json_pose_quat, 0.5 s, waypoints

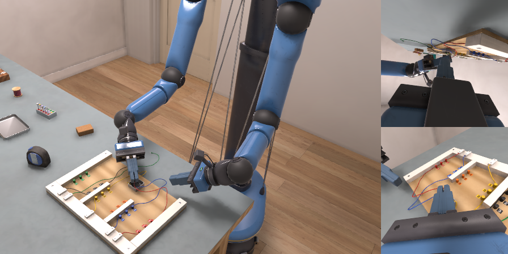R 640 68 49, 46 80 -39, 87 -50 0, 2. L 563 176 64, 38 -79 -48, 90 43 2, 0. Camera 1115 710 821, -61 -54 -58, -69 72 6
{"right": {"position": [0.640, 0.068, 0.049], "rotation": [0.275, -0.723, -0.417, -0.477], "gripper": 0.002}, "left": {"position": [0.563, 0.176, 0.064], "rotation": [0.437, 0.465, 0.723, -0.266], "gripper": 0.000}}

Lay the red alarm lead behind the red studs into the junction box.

{"right": {"position": [0.640, 0.069, 0.041], "gripper": 0.013}, "left": {"position": [0.563, 0.177, 0.068], "rotation": [0.437, 0.464, 0.723, -0.267]}}
